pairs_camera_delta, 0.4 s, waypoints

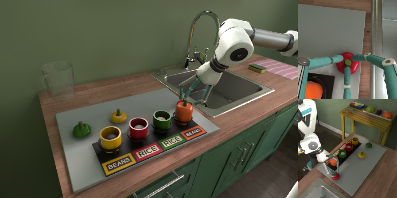R 153 -3 748, -35 52 78, 94 16 32, 22, tips 0 -17 199, 16 9 200, -15 8 199. Camera 444, 6 -85 -53

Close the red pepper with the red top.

position x=+0 y=+0 z=+0 grip=-10 thumb thumb_x=+0 thumb_y=+4 thumb_z=+0 index index_x=-5 index_y=-3 index_z=-1 middle middle_x=+4 middle_y=-2 middle_z=+0
